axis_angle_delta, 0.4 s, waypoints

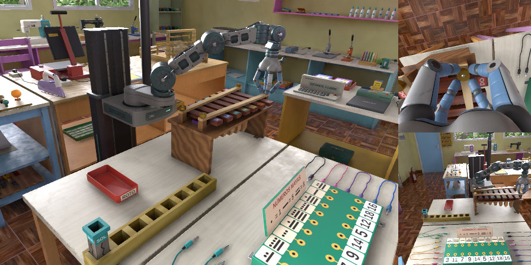R 563 384 258, 0 0 -100, 55 -84 0, 32, tips 0 -26 157, 25 0 157, 0 25 158, -26 0 157. Base. Camera 1126 -845 642, -56 71 -44, 77 64 5

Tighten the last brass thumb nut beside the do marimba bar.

position: -0.2 0.1 -0.1; rotation: 0.00 0.01 1.00 48.3; gripper: 3.4; thumb: 0.0 -0.1 0.0; index: 0.1 0.0 0.0; middle: 0.0 0.1 0.0; ring: 0.0 0.0 0.0
base: 0.0 0.0 0.0
